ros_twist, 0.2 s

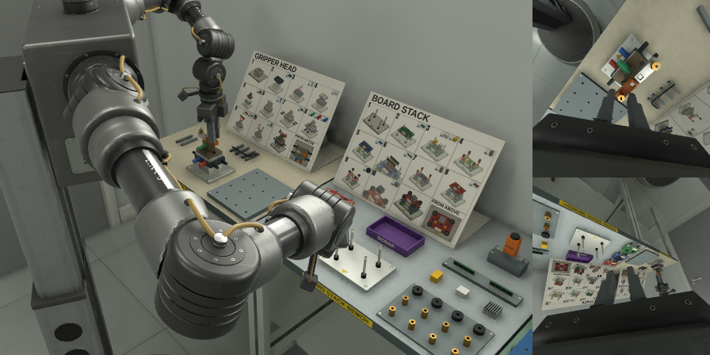R 400 -310 1107, 19 68 -71, -97 26 -1, 21. L 343 359 1000, 0 0 -100, 58 82 0, 22. Base. Camera 97 -1057 1774, 23 81 -54, 96 -29 -1

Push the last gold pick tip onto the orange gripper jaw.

right_twist: {linear: {x: 0.000, y: 0.000, z: 0.000}, angular: {x: 0.00, y: 0.00, z: 0.00}}
right_gripper: {position: 0.021}
left_twist: {linear: {x: 0.000, y: 0.000, z: 0.055}, angular: {x: 0.00, y: 0.00, z: 0.00}}
left_gripper: {position: 0.022}
cmd_vel: {linear: {x: 0.000, y: 0.000}, angular: {z: 0.00}}
